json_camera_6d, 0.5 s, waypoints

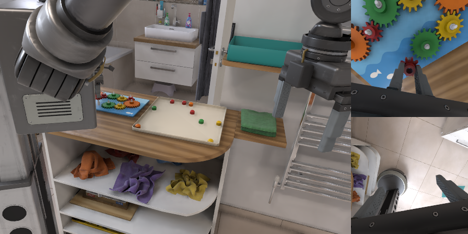R 218 15 456, -6 89 45, 28 45 -85, 110. L -413 -120 1383, -6 89 45, 43 43 -79, 23. Base. Camera 619, 6 -89 -45
{"right": {"position": [0.218, 0.015, 0.456], "rotation": [0.958, -0.073, 0.279, 0.281, 0.448, -0.849], "gripper": 0.110}, "left": {"position": [-0.413, -0.120, 1.383], "rotation": [0.901, -0.142, 0.410, 0.429, 0.431, -0.794], "gripper": 0.023}, "base": [0.000, 0.000, 0.000]}

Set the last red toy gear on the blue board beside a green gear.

{"right": {"position": [0.219, 0.016, 0.456], "rotation": [0.958, -0.073, 0.279, 0.281, 0.448, -0.849], "gripper": 0.110}, "left": {"position": [-0.413, -0.110, 1.388], "rotation": [0.899, -0.144, 0.414, 0.434, 0.430, -0.792], "gripper": 0.012}, "base": [0.000, 0.000, 0.000]}
